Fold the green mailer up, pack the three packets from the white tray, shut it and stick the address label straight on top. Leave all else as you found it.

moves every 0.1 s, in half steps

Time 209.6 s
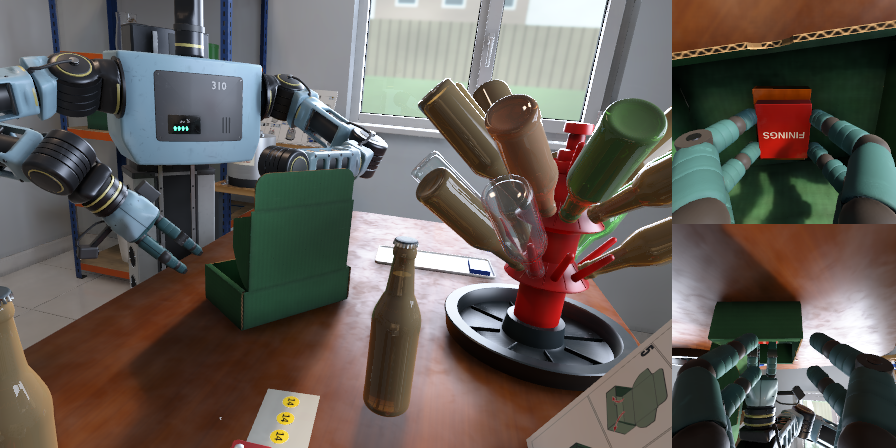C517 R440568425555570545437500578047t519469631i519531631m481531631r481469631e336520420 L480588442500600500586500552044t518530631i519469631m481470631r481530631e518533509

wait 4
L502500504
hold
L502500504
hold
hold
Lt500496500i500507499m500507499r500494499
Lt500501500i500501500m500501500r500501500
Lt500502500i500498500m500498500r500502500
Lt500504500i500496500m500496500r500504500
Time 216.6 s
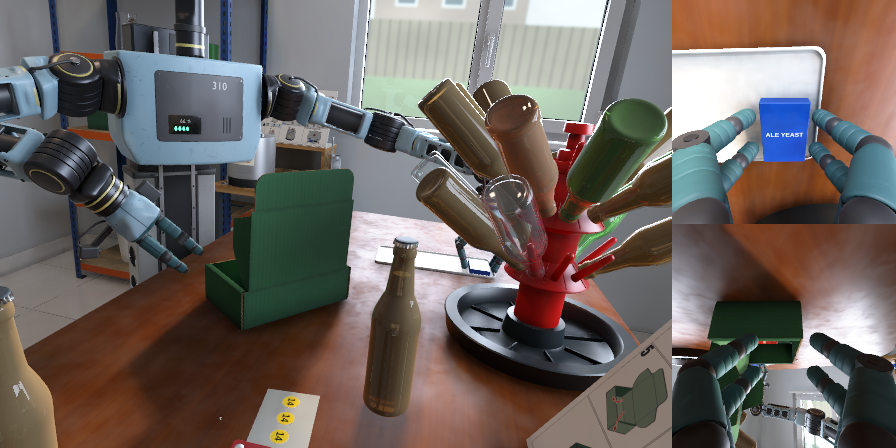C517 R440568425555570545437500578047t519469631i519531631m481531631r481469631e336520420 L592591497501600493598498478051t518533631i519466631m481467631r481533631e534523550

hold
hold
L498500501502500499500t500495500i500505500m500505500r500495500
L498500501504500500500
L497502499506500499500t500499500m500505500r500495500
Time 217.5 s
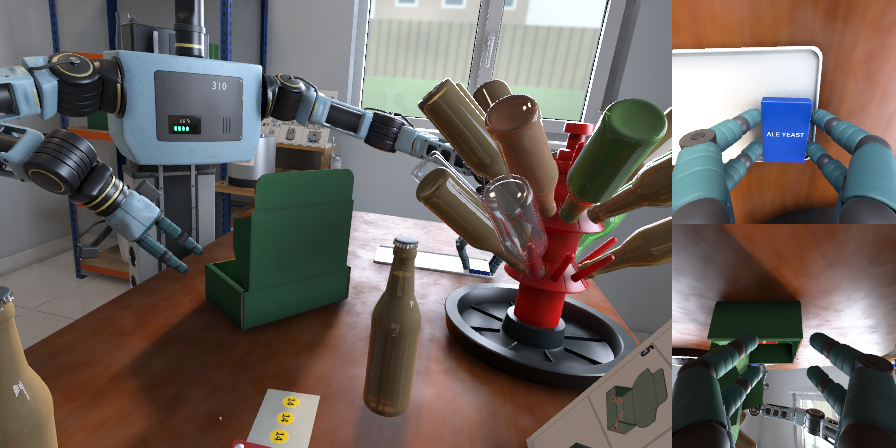C517 R440568426555570545437500578047t519469631i519531631m481531631r481469631e336520420 L592591497502600497598498478044t518533631i519473631m481471631r481530631e534523549

Lt500493499i500507498m500509498r500491498
Lt500490498i500512497m500514497r500486497
Li500513497m500514497r500485497
Lm500513497
Li500512497
L496476505498500501500r500487497
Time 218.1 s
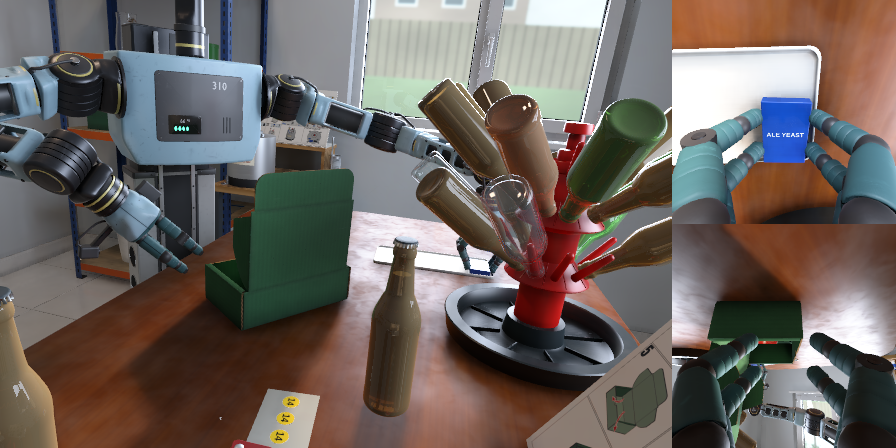C517 R440568425555570545437500578047t519469631i519531631m481531631r481469631e336520420 L592591497502600497598498478040t518530630i519474631m481473631r481529631e534523548

L492432506495500503500
L474398507491496505500
L438392503490490507500e500458570
Re501492497 L403414496492482506500
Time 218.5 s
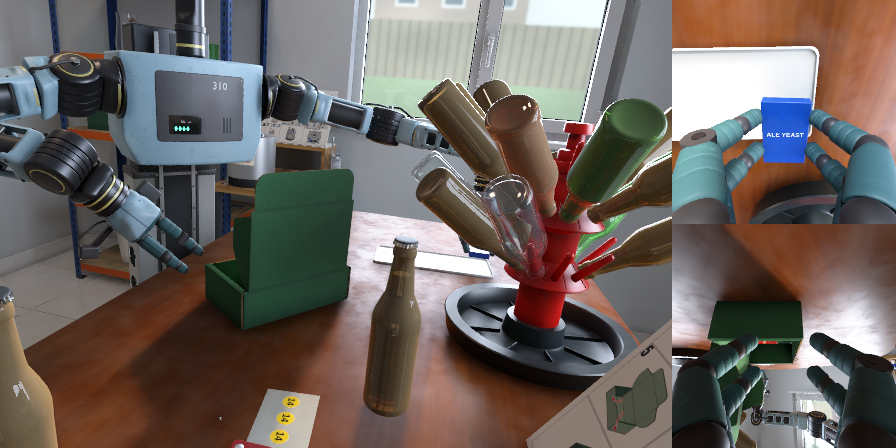C517 R440568426555570545437500578047t519469631i519531631m481531631r481469631e336520420 L589579497500600493598498480040t518530630i519474631m481473631r481529631e534519556

L373444489497476506500
L357466482500472504500
L349478479504470503500
L347484478504470503500
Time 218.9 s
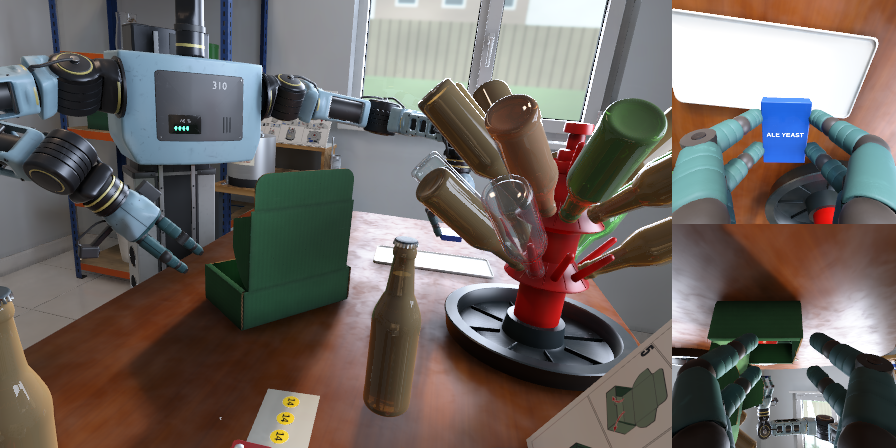C517 R440568425555570545437500578047t519469631i519531631m481531631r481469631e336519419 L568571495500600492600499494040t518530630i519474631m481473631r481529631e532514567

L347484478505470504500
L347484478505470504500
L348484477505470504500
L348484477506470503500
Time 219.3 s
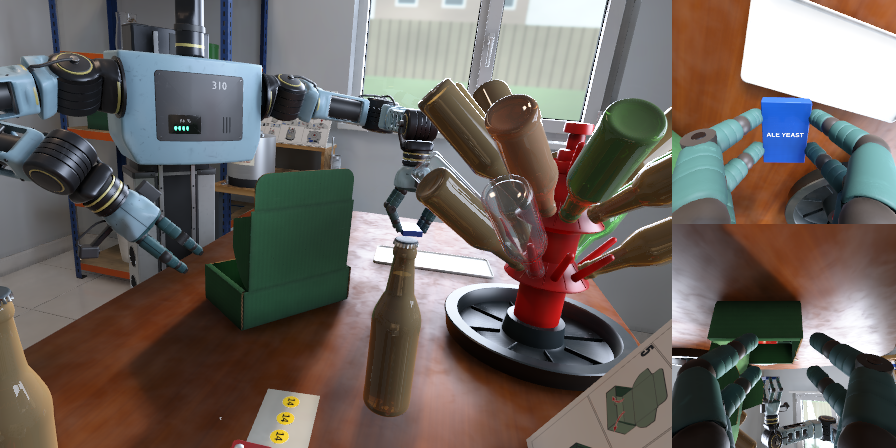C517 R440568425555570545437500578047t519469631i519531631m481531631r481469631e336519419 L544568491501600495599500511040t518530630i519474631m481473631r481529631e532514570

L348484477506468503500
L346484476505468502500
L348484477504470503500
L350484472504470503500e513522421
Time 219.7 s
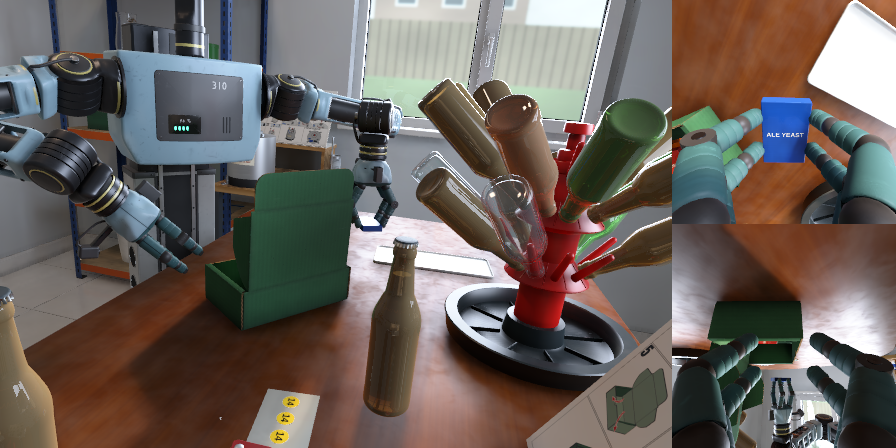C517 R440568425555570545437500578047t519469631i519531631m481531631r481469631e336519419 L519566487501600498596499528040t518530630i519474631m481473631r481529631e533517564

L354484461504472503500e512526397
L362484443501474502500e505526371
L373486424501480502500
L382488408498482501500
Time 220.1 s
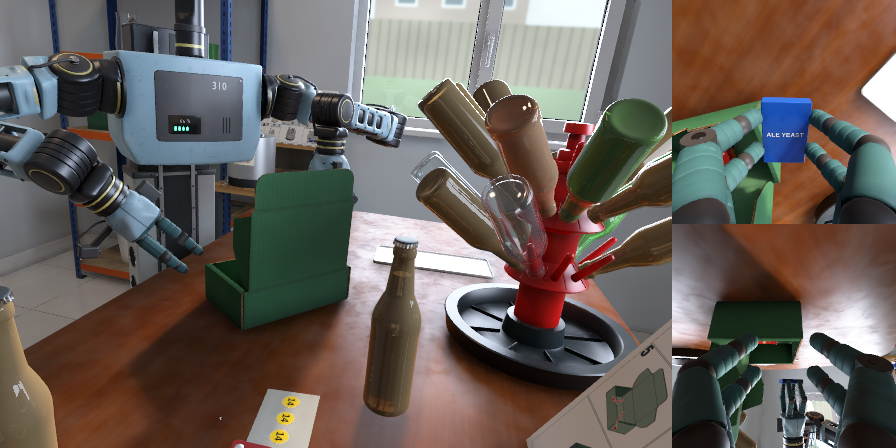C517 R440568425555570545437500578047t519469631i519531631m481531631r481469631e336519419 L497564479501600499591499542040t518530630i519474631m481473631r481529631e534521545

L390490397498486501500
L403492388497486499500
L424496375496490500500
L451504372496492500500
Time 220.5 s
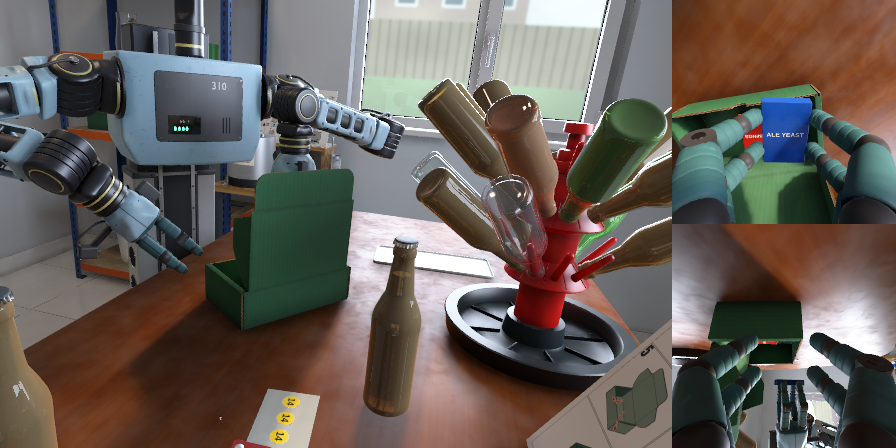C517 R440568425555570545437500578047t519469631i519531631m481531631r481469631e336519419 L481562462502600500587499549040t518530630i519474631m481473631r481529631e528523520

L482510374
L501528398
L508556437
L508578471
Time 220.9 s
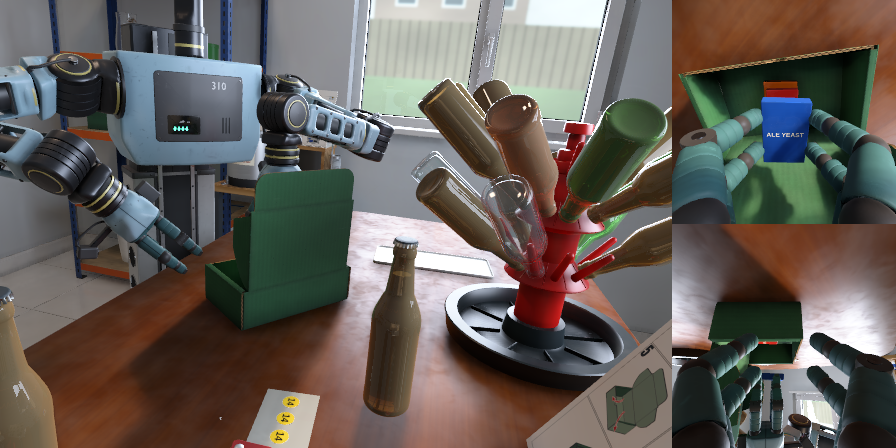C517 R440568425555570545437500578047t519469631i519531631m481531631r481469631e336519419 L479566444501600499586499551040t518530630i519474631m481473631r481529631e520524507

L504588491
L504584498
L503572501
L503554501
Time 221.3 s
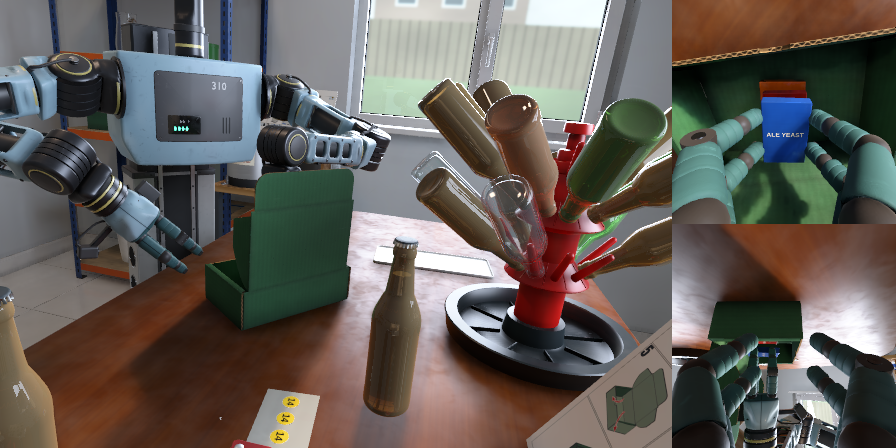C517 R440568425555570545437500578047t519469631i519531631m481531631r481469631e336519419 L480580442501600498586500551040t518530630i519474631m481473631r481529631e519529508

hold
hold
hold
hold
hold
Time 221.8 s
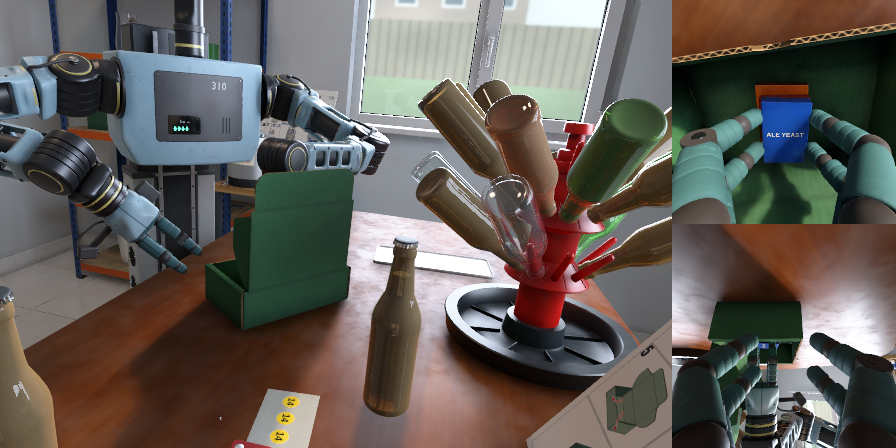C517 R440568425555570545437500578047t519469631i519531631m481531631r481469631e336519419 L480584442502600498586500551040t518530630i519474631m481473631r481529631e519531509

hold
L502500504
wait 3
Lt500497500i500506499m500507499r500493499
Lt500501500i500501500m500501500r500501500
Lt500502500i500498500m500498500r500502500
Lt500504500i500496500m500496500r500504500
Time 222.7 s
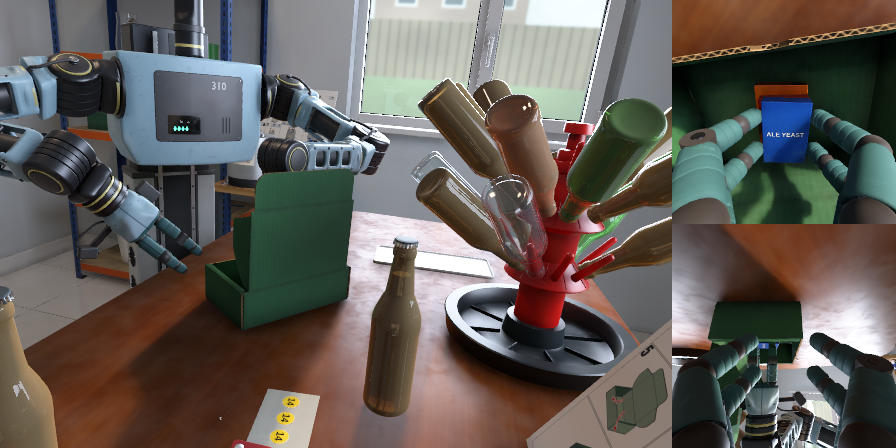C517 R440568425555570545437500578047t519469631i519531631m481531631r481469631e336519419 L480584442502600498586500551043t518532630i519472631m481471631r481531631e519531509

Lt500510500i500487500m500488500r500510500
Lt500511500i500485500m500486500r500511500
Lt500507500i500489500m500490500
hold
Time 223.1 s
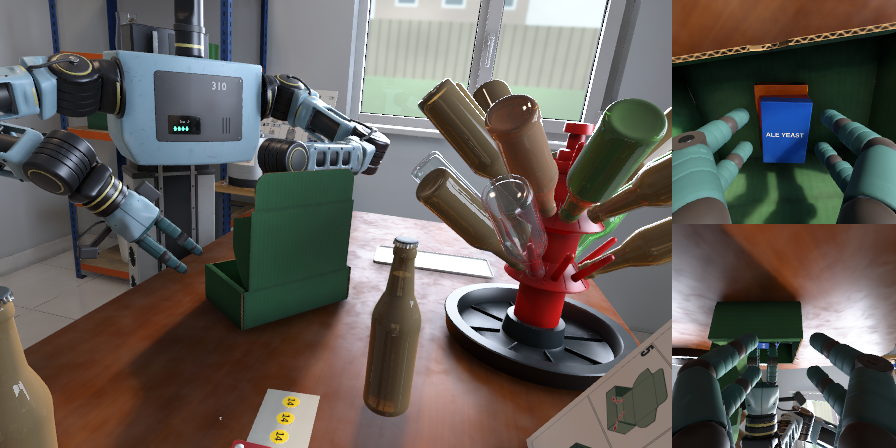C517 R440568425555570545437500578047t519469631i519531631m481531631r481469631e336519419 L480584442502600498586500551066t518541631i519459631m481459631r481541631e519531509

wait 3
L501498502
hold
L499496503
L493474513501506502500
L479436529503514501500
L468396539504530503500
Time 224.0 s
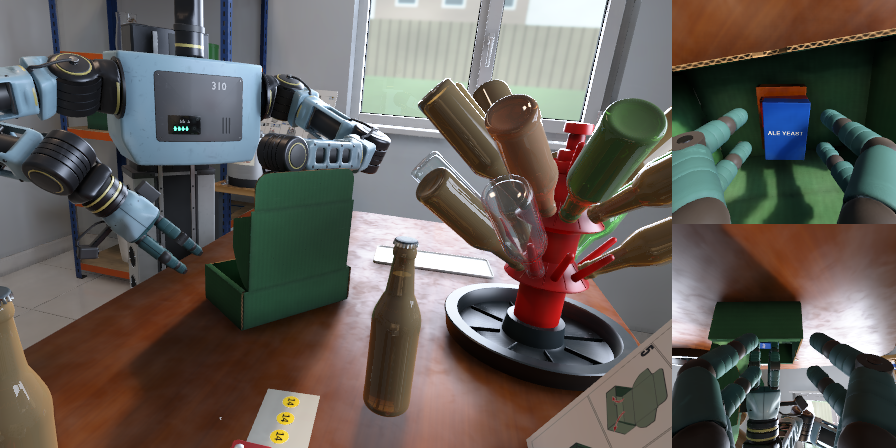C517 R440568425555570545437500578047t519469631i519531631m481531631r481469631e336519419 L479581444501600498588500548067t518541631i519459631m481459631r481542631e519530509

L467370540504546503500
L473358534503562501500e515414485
L480354526502574499500e514382484
L483354515502582495500e509364482
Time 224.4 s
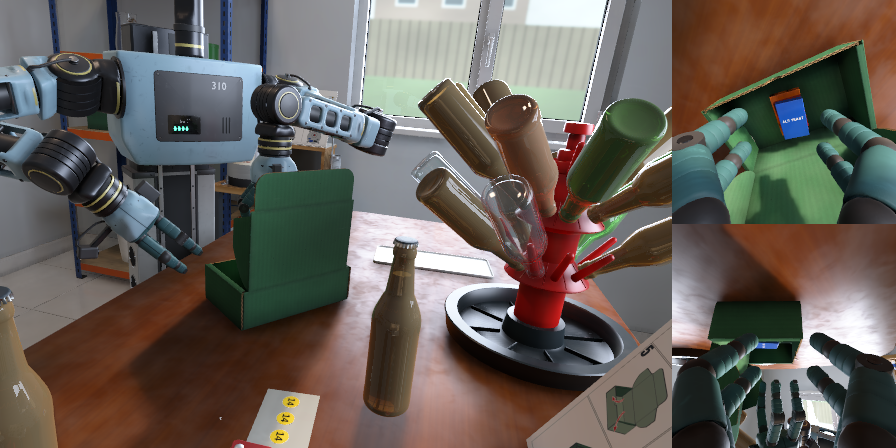C517 R440568425555570545437500578047t519469631i519531631m481531631r481469631e336519419 L474559449500600499598500520067t518541631i519459631m481459631r481542631e522518508

L486360503499586489500e493360481
R505502509 L486372487494588480500e477370478
R515506517 L488386468490588472500e467376481
R524512521 L489396456484588465500e461396482
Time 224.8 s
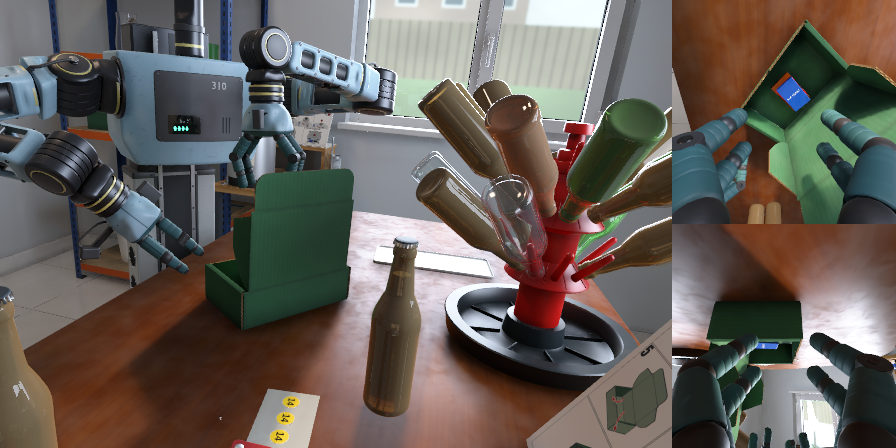C517 R440569426555570545437500578047t519469631i519531631m481531631r481469631e336519419 L472538447508600494596491472067t518541631i519459631m481459631r481542631e520496505

R532516522 L490404451481586463500e462418484
R534520518498502501500 L500412439482580465500e466442486
R533522512 L513422421482572469500
R529524503 L534440401485554476500
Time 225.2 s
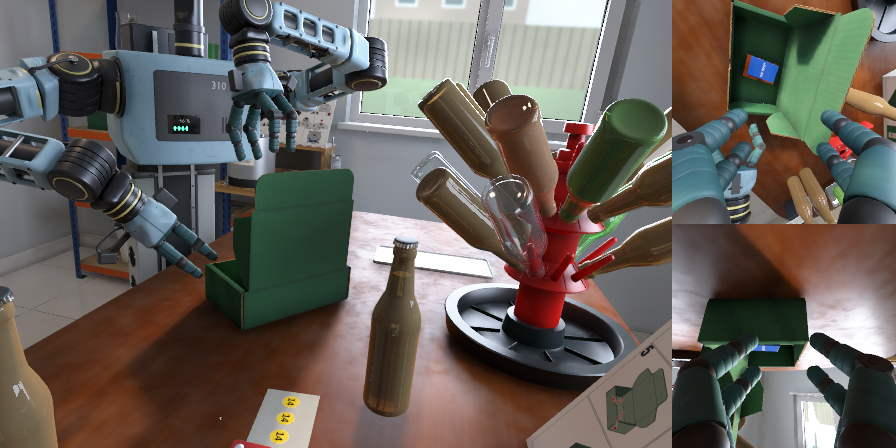C517 R446572429555571544437500578047t519469631i519531631m481531631r481469631e341522417 L472523437521595478570470435067t518541631i519459631m481459631r481542631e514485502

R524522499500500500500 L553464385490532485500
R521522496 L567484377
R518518495 L574496374
R513514495 L564500397
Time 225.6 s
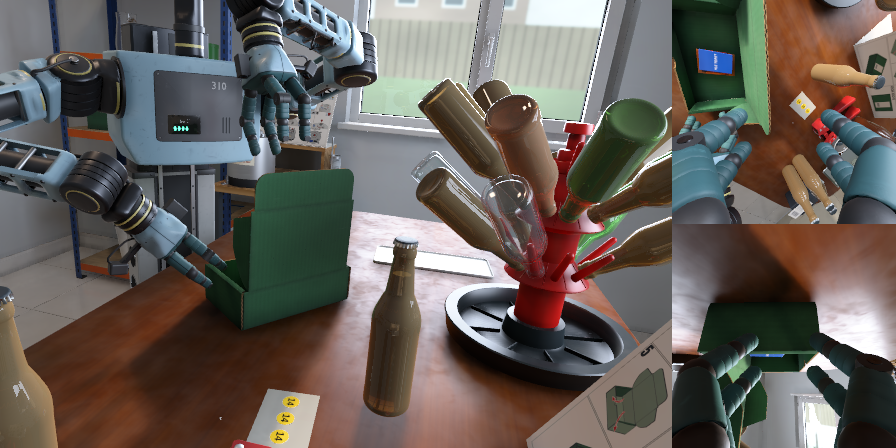C517 R449576428555570545437500578047t519469631i519531631m481531631r481469631e344525416 L481518417523593472558464427067t518541631i519459631m481459631r481542631e507484497

L543500435
hold
L508500494497500499500
hold
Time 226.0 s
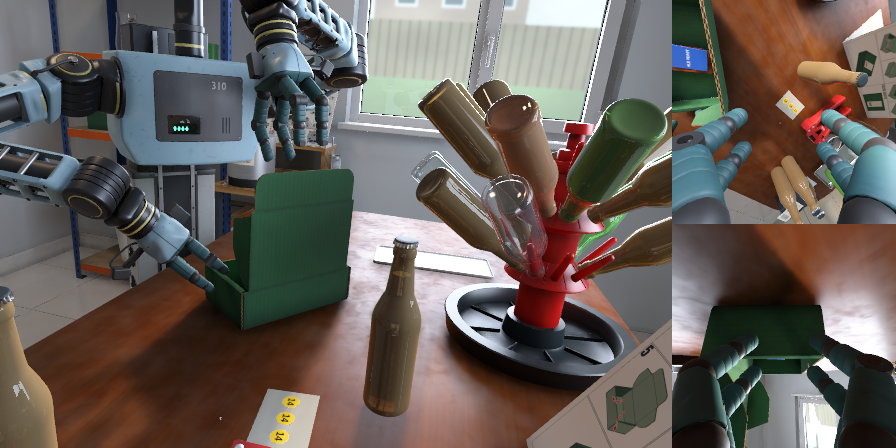C517 R450577427555570544437500578047t519469631i519531631m481531631r481469631e345526416 L486518409523593471558463427067t518541631i519459631m481459631r481542631e503485493

hold
hold
R501510502 L503522501
R502518504 L506544499
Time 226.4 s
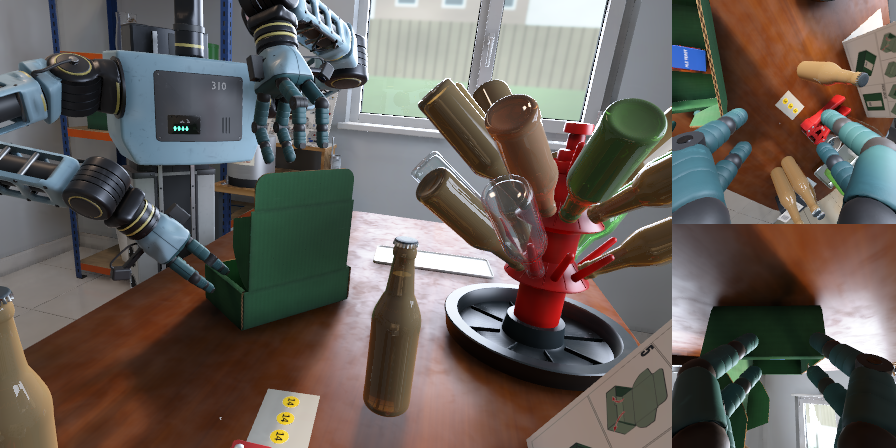C517 R450577427555570544437500578047t519469631i519531631m481531631r481469631e345526416 L487520408524593471558463427067t518541631i519459631m481459631r481542631e503485493

R502526504 L510562497
R504528503 L509564495
R501522502 L508546498
hold
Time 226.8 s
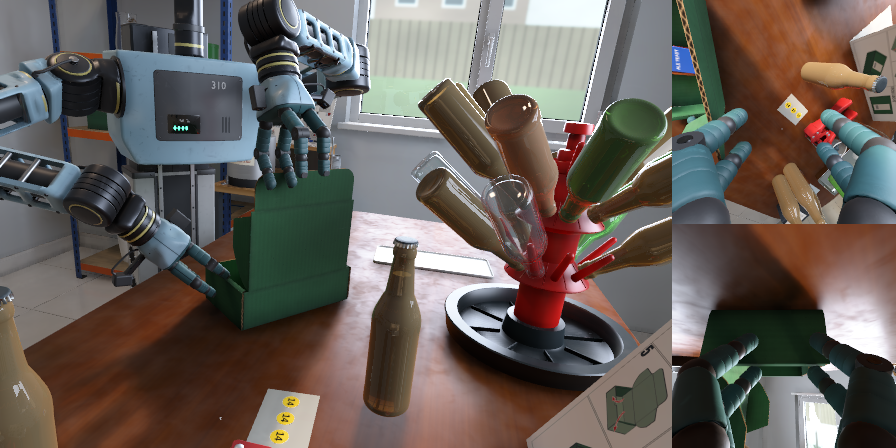C517 R451579428557569545438501578047t519469631i519531631m481531630r481469631e346527416 L488529408524593471558462427067t518541631i519459631m481459631r481542631e505489493

hold
Rm500500501
hold
Rm500499502r500499501
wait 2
